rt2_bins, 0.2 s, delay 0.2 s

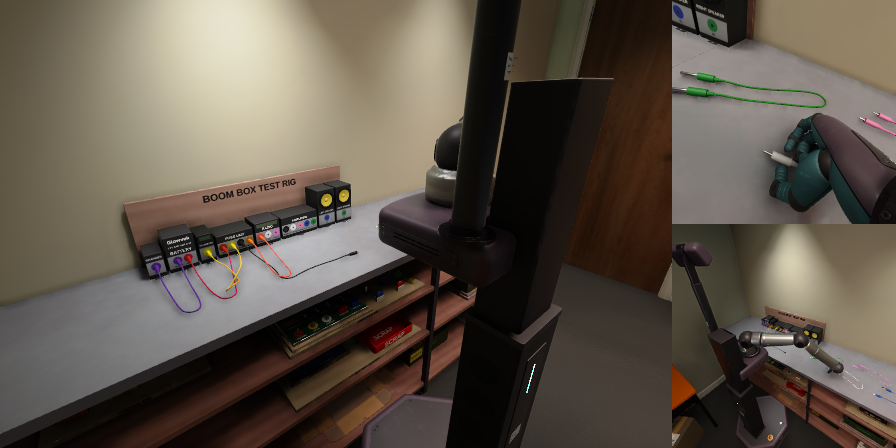R 483 -445 -4, 1 34 -94, 100 -2 0, 10, tips 18 29 106, 17 65 108, 6 43 74, -10 41 66, -22 40 59. Base. Camera -315 594 515, 76 -53 -38, -58 -81 -3

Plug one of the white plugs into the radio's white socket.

0 128 128 128 128 128 128 248 128 132 128 129 123 128 128 128 128 128 128 128 128 128 128 128 128 128
